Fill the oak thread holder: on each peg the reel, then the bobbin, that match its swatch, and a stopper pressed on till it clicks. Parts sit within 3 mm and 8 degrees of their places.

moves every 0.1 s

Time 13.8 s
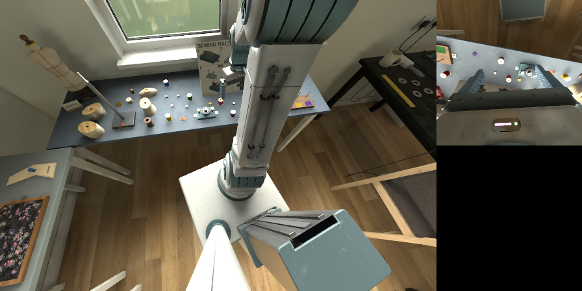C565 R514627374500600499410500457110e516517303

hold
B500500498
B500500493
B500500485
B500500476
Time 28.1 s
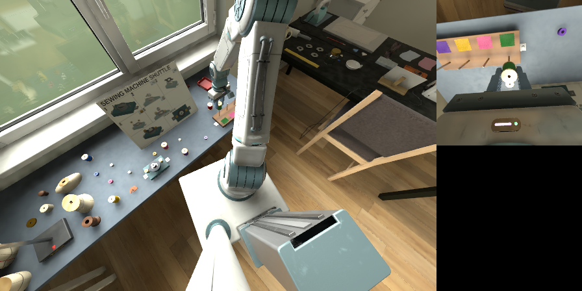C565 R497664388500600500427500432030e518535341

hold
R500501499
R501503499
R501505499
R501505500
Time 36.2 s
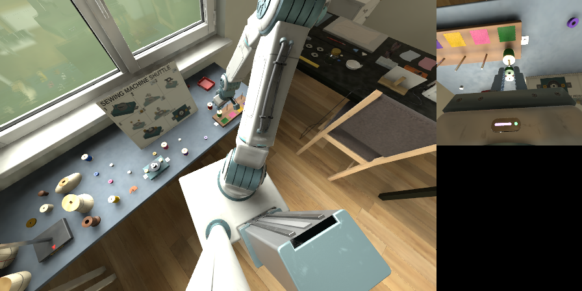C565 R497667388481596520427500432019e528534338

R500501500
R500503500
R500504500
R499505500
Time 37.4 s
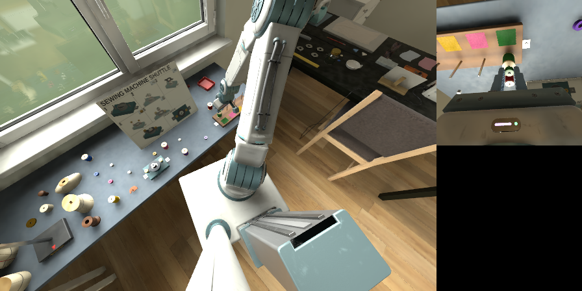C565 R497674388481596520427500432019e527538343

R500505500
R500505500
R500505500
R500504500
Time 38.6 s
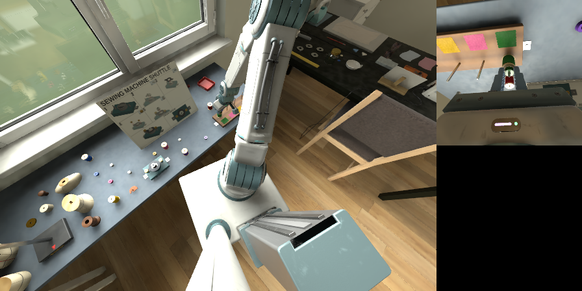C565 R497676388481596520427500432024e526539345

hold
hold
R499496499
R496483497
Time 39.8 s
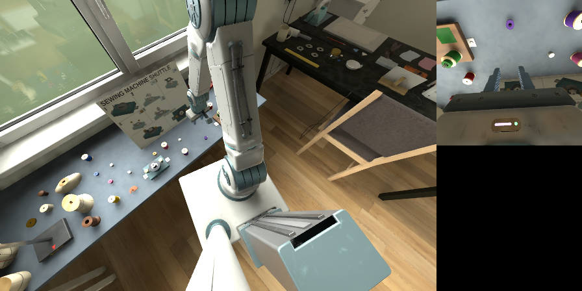C565 R466669364486598515426500432038e497530330

R455505467498500498500
R454506466497500498500
R455506466497499498500
R455505467498499498500
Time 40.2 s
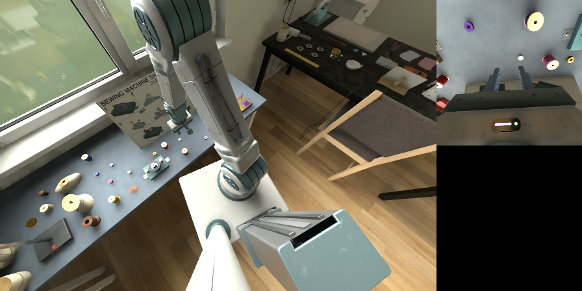C565 R447671349490599511427500432038e479532320

R455505466498500498500
R455505466498500499500
R456505466497500499500
R456505467497500498500
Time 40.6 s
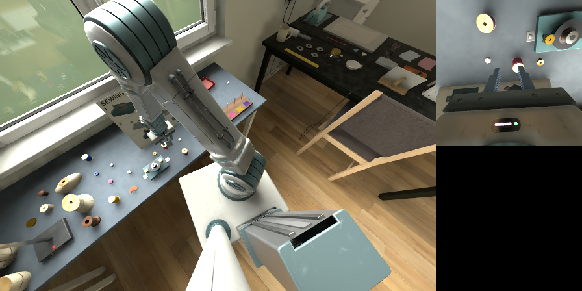C565 R427673335493599508426500432038e465535310

R455505467497500498500
R455505467498499498500
R456505467498500498500
R457505466497500498500
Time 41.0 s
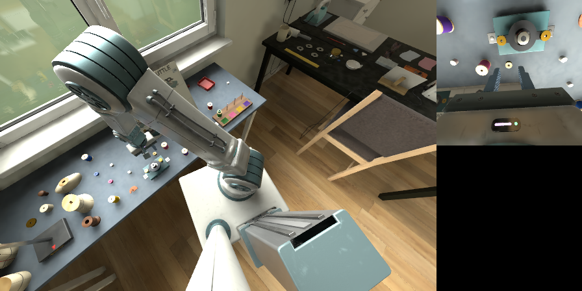C565 R408676320496600505426501432038e454541300

R457505467
R456505467498500499500
R457505468497500498500
R460505471
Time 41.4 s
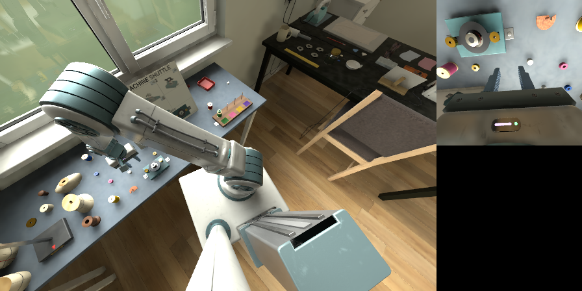C565 R390678306500600501426501432038e444549293

R467504475498500499500
R476502481
R485501488
R493501495
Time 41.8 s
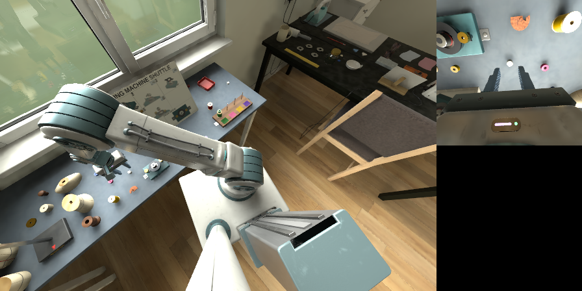C565 R381679299500600500426501432038e439555289

R498500499
hold
hold
hold
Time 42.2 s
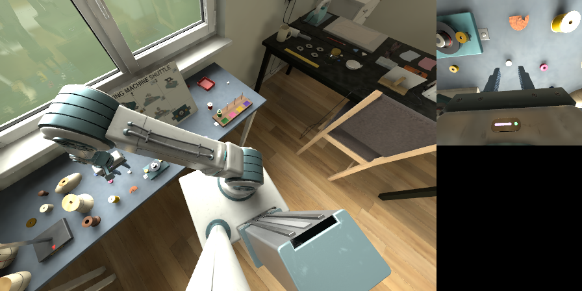C565 R380679299500600500426500432038e439555288

R501511500
R501522500
R501526501
R501523501
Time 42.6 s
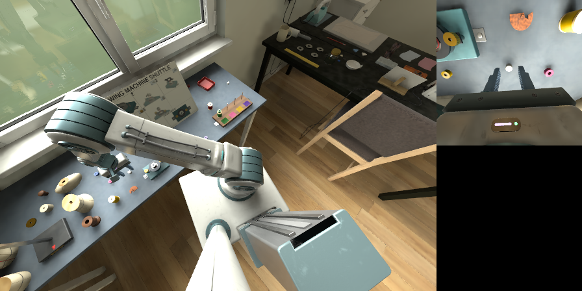C565 R381688299500600500426500432038e436560289

R501517500
R500510500
R500504500
hold
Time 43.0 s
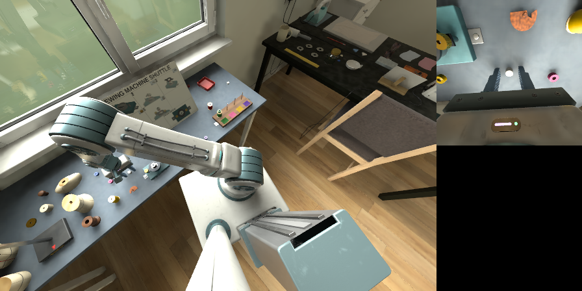C565 R381692299500600500426500432038e434563289

hold
R500500500500500500468
hold
hold
hold
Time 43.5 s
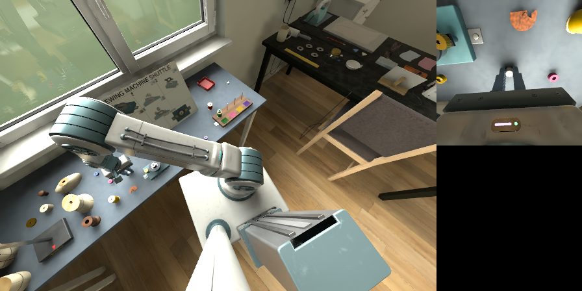C565 R381692299500600500426500432015e434563289

R505495504
R512487511
R523483521
R533485530
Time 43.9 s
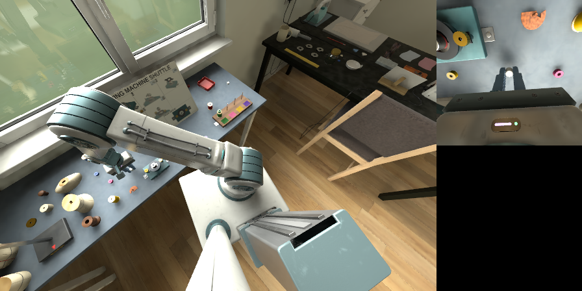C565 R384688302500600500427500432015e437558292

R539487535
R541488536
R541489535
R542490535
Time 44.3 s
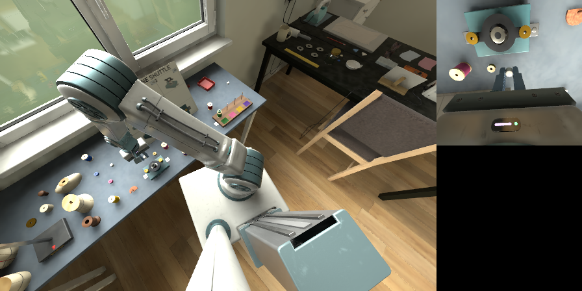C565 R403682319500600500427500432015e447549303

R542491535
R543491535
R543491535
R543492534
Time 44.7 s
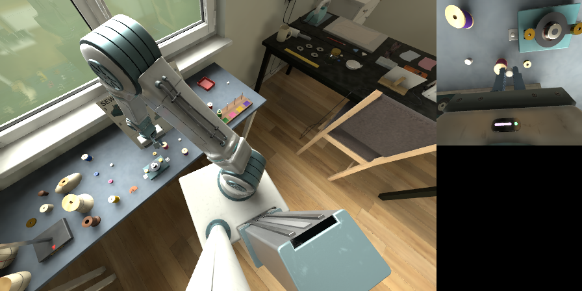C565 R421678334500600500426500432015e458542314

R543492534
R544492533
R545493533
R545493533
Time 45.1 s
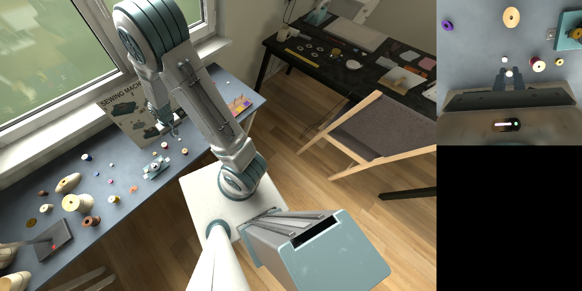C565 R440675348500600500427499432015e470538323

R545493533
R545494532
R546494531
R546494531501500499500
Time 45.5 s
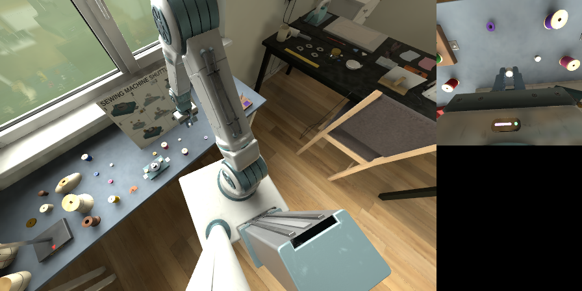C565 R459672362499600500427499432015e484535331

R546495531
R546495531
R547495531
R546495530
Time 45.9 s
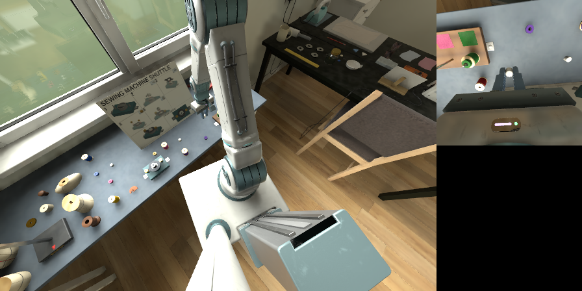C565 R479670376500600500427500432015e497534337

R542496527
R537497523
R528498517
R519498512
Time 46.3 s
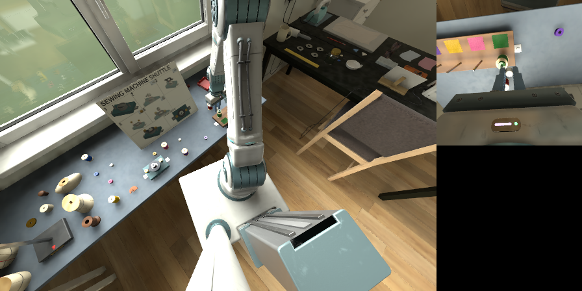C565 R494668386500600500427500432015e507536341

R510499506
R504500502
hold
hold
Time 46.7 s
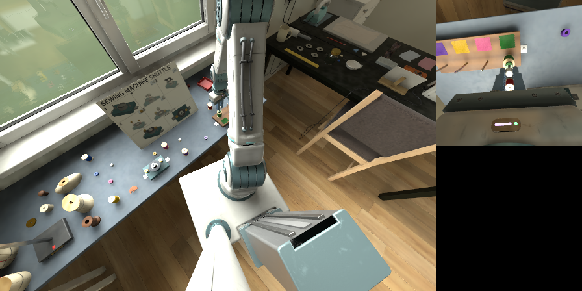C565 R497668388500600500427500432015e508536341

hold
R500501500
R500504500
R501505500
R501505500
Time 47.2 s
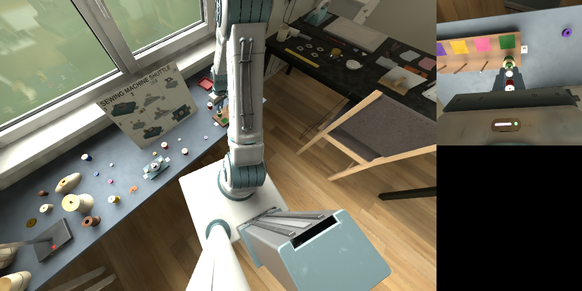C565 R497670388500600500427500432015e508537342

R500505500
R500505500
R500505501
R500504500
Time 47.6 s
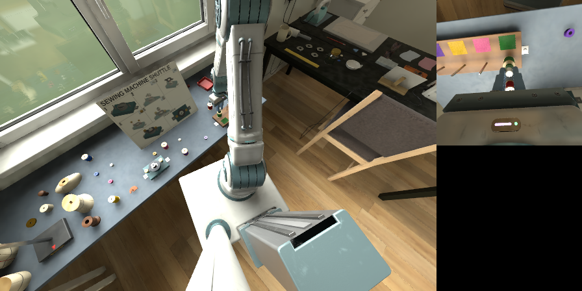C565 R497672388500600500427500432015e508538344

hold
R500501500
hold
hold
R500503500
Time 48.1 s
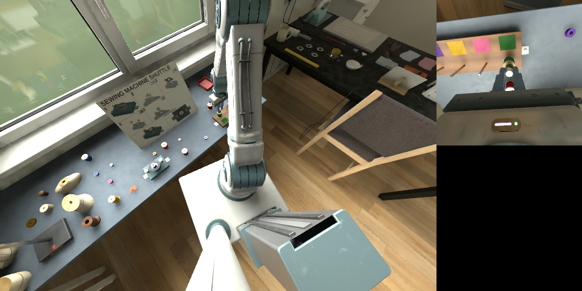C565 R497673388500600500427500432015e508538344

R500506500
R500507500
R500508500
R500510500
R500511500
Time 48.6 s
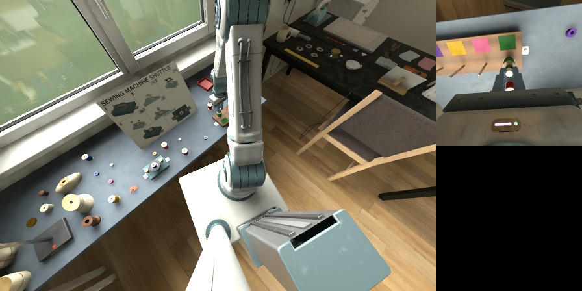C565 R497673389500600501427500432015e508539345

hold
hold
hold
R500504500
R500499500
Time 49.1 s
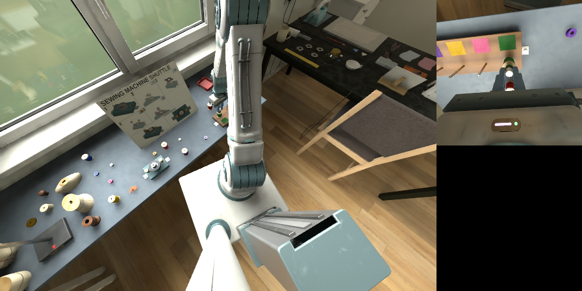C565 R497673388500600501427500432015e508539345

R500498500
hold
hold
R500500500
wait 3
R500500500500500500537
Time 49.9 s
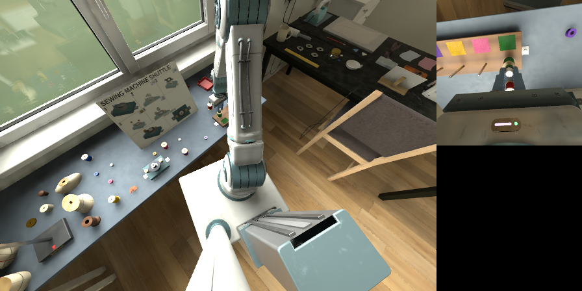C565 R497673388500600500427500432015e508539345

hold
hold
hold
R498495498
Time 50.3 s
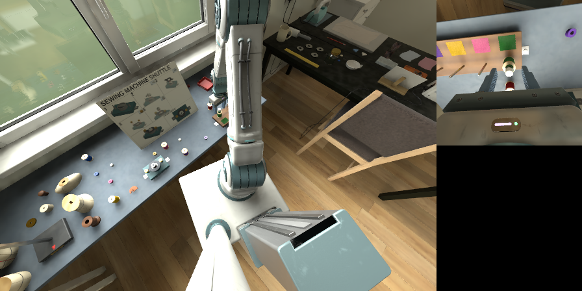C565 R497673388500600500427500432052e508539345

R494484495
R485478490
R471485481
R461496474
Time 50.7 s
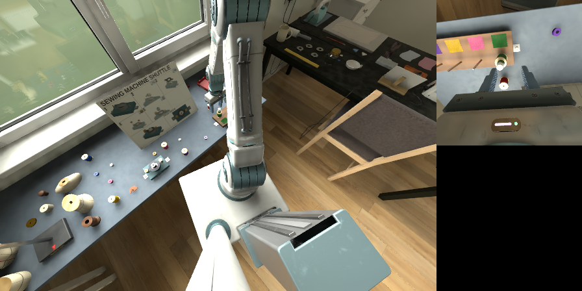C565 R490667383500600500427500432052e504534338

R457503472
R457506472
R457508471
R457509471
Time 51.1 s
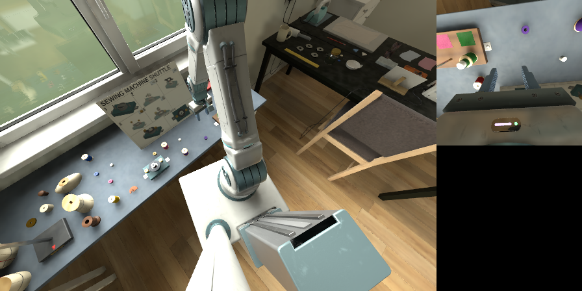C565 R475668372500600500427501432052e493533333

R458509471
R458508472
R458508472
R457508472
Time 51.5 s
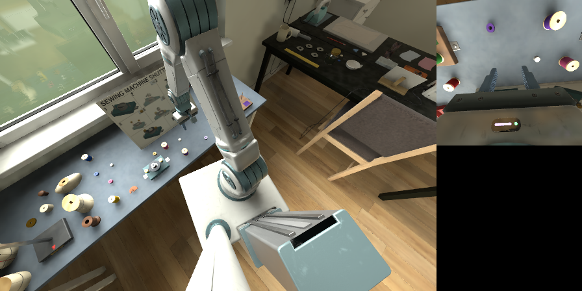C565 R457672360501600500426501432052e480535328

R457509472
R457509471
R458508471
R460507473
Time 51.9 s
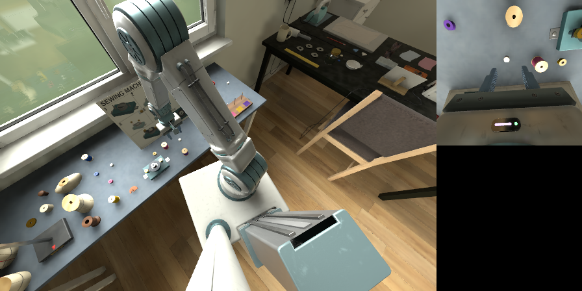C565 R436676346501600501426501432052e467539321

R464507476
R470506480499500501500
R479504485
R487502491
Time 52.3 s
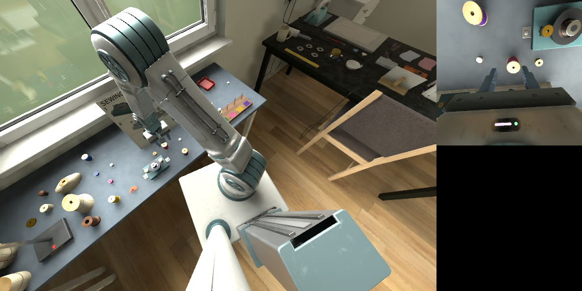C565 R423679337500600500426500432052e459542316

hold
hold
hold
R500500500
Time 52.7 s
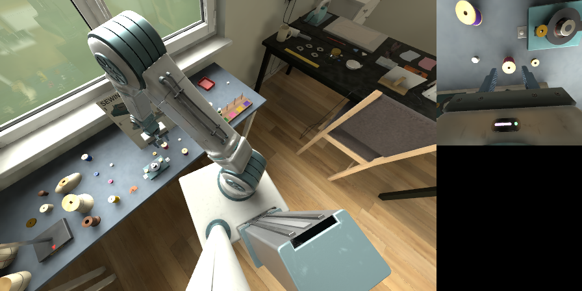C565 R422679336500600500426500432052e458543315

R500501500
R501510500
R502520500
R501522500
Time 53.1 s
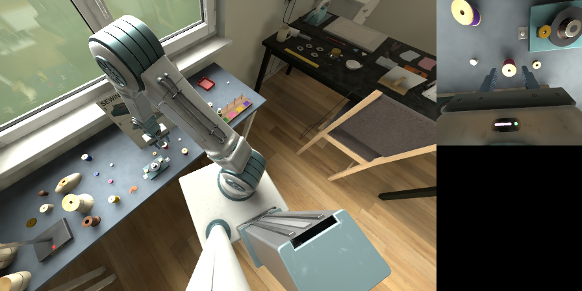C565 R422682336500600500427500432052e455546317

R500516500
R500508500
hold
hold
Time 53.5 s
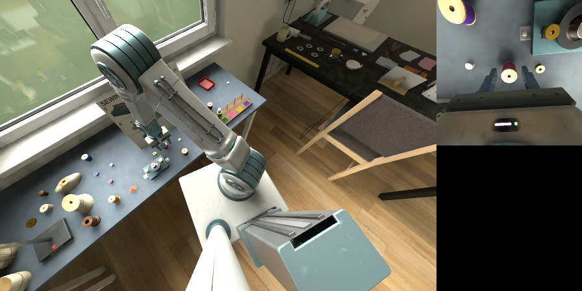C565 R422688336500600500427500432052e453549318

R501500500500500500467
hold
hold
hold
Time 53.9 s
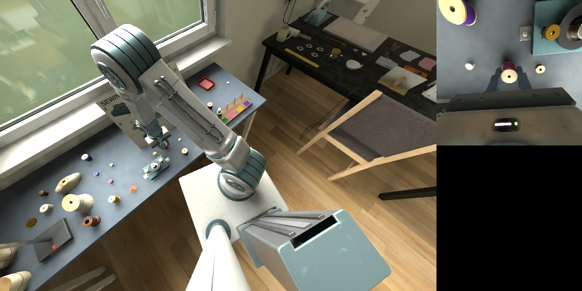C565 R422688336500600500427500432031e453549318

R501499500
R506492504
R515484511
R527480519
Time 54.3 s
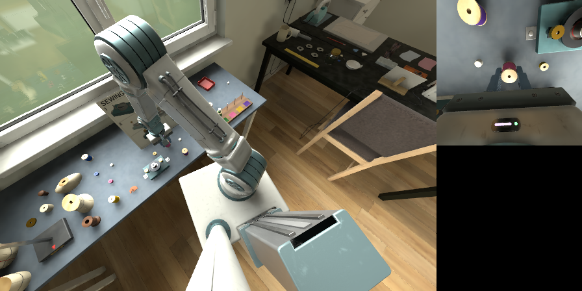C565 R427683339500600500427500432031e457546319

R537480526
R541481530
R543483530
R543484530
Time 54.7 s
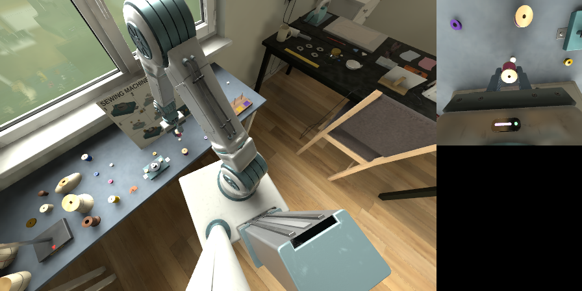C565 R444675352499600500427499432031e471538326

R544485531
R544485531
R544486531
R543487531501500499500
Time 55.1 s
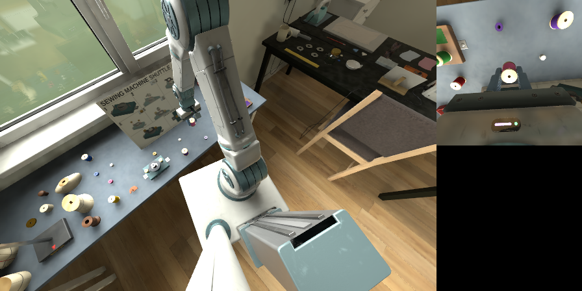C565 R460670364499600499427499432031e486534331

R543488531
R544489531
R545490532
R545492532
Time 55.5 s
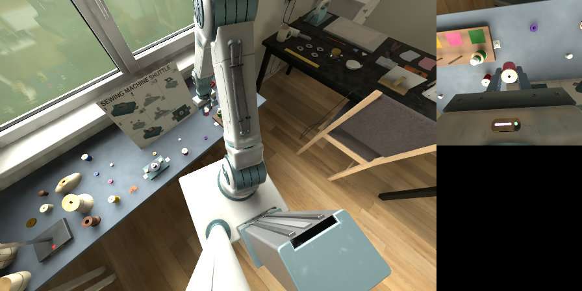C565 R481665379500600500427500432031e499532334

R544493531
R544496531
R544498531
R539501527
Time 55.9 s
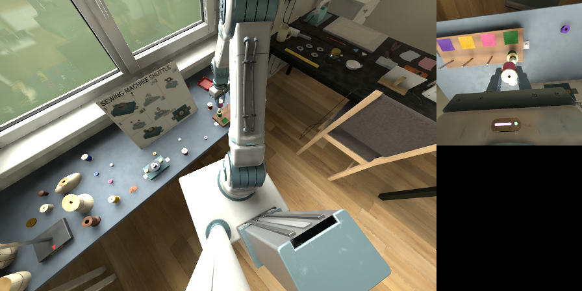C565 R500663393500600500427500432031e510534339

R532502523
R523503516
R515503511
R508502505
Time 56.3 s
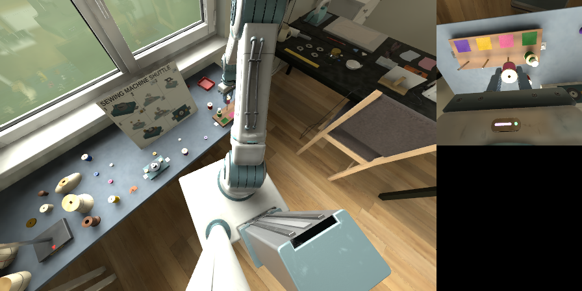C565 R509664399500600500427500432031e516537344

hold
hold
hold
hold
R500501500
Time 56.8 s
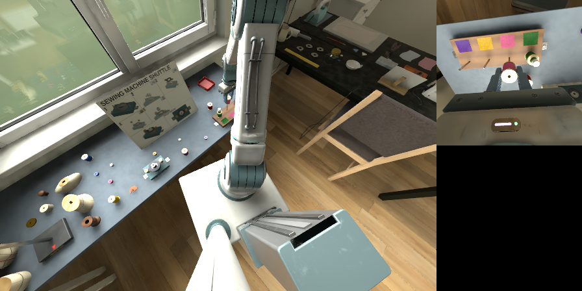C565 R509664399500600500427500432031e516538344

R500503501
R500504501
R500505500
R500506499
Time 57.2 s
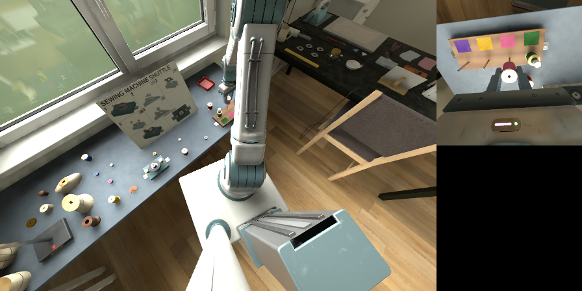C565 R509666399500600500427500432031e516538345

R500506500
R500505500
R500505500
R500504500
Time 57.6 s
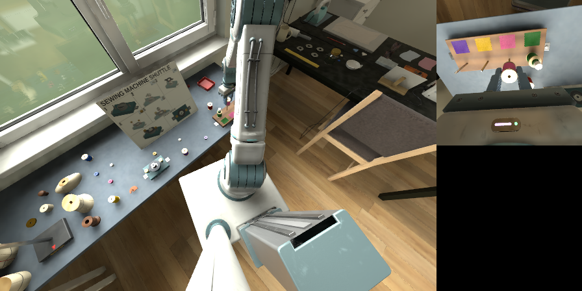C565 R509669399500600500427500432031e516540346

R500502500
hold
hold
R500513500
R500525500
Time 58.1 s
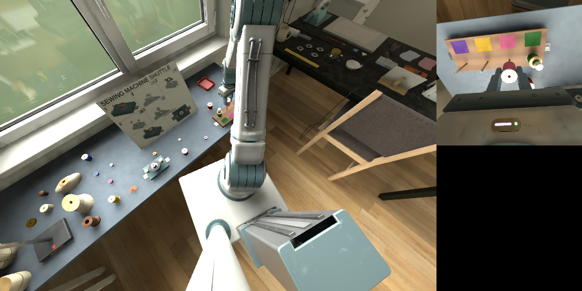C565 R509671399500600500427500432031e516541348

R500528500
R500524500
R500518500
R500512500500500500513
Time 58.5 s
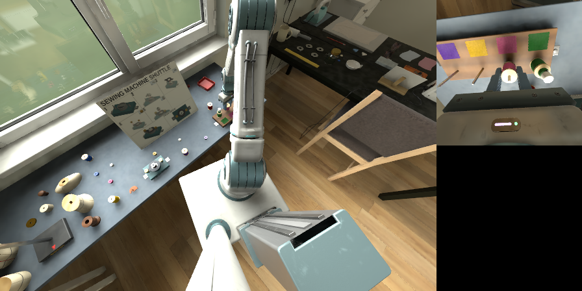C565 R509681399500600500427500432031e515548354

hold
R500501500
hold
R500498500
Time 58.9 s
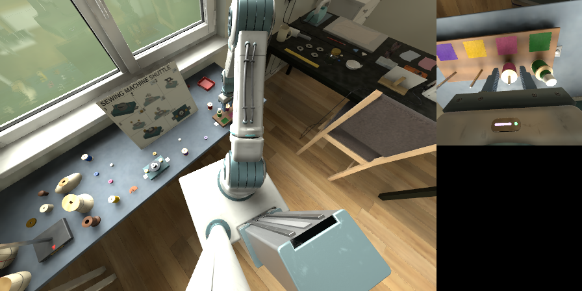C565 R509683399500600500427500432044e515549355

R500484499
R497469497
R486463490
R474466481
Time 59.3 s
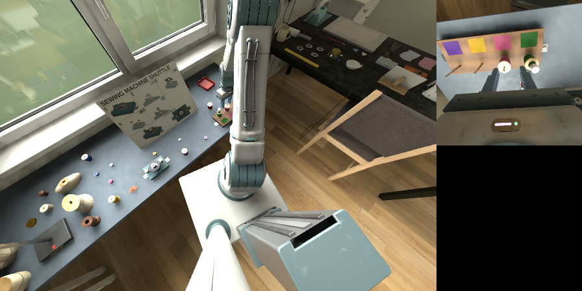C565 R505670396500600500427500432044e514541348

R464477474
R458489470
R456498469
R455501468
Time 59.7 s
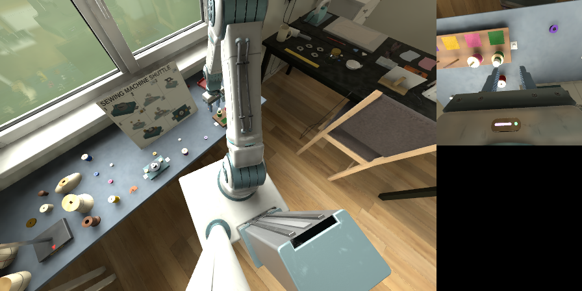C565 R488666383500600500427500432044e505534338

R455501467
R455501467
R456502468
R456503468
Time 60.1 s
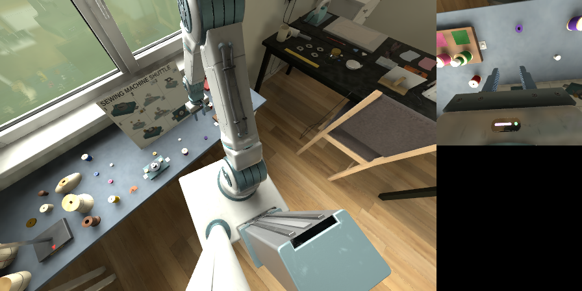C565 R469667369500600500427501432044e493532332

R455503467
R455503467
R455503467
R456503468
